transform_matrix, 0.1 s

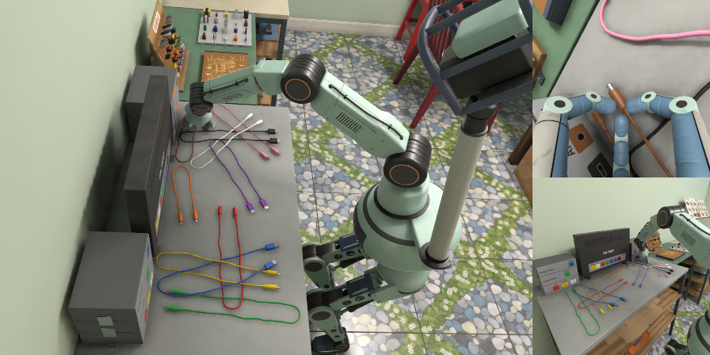R 576 -367 7, 10 -52 -85, -16 83 -53, 14, tips 0 -16 132, 13 7 133, -12 7 133. Base. Camera 481 932 1123, -9 -68 -73, -100 4 9
matrix: -0.983 -0.156 0.101 0.576 -0.186 0.833 -0.521 -0.367 -0.003 -0.531 -0.848 0.007; gripper: 0.014; thumb: 0.000 -0.016 0.132; index: 0.013 0.007 0.133; middle: -0.012 0.007 0.133
base: 0.000 0.000 0.000

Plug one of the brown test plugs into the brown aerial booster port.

matrix: -0.983 -0.156 0.100 0.576 -0.185 0.833 -0.521 -0.367 -0.003 -0.531 -0.848 0.005; gripper: 0.010; thumb: 0.000 -0.018 0.132; index: 0.013 0.007 0.132; middle: -0.008 0.005 0.133
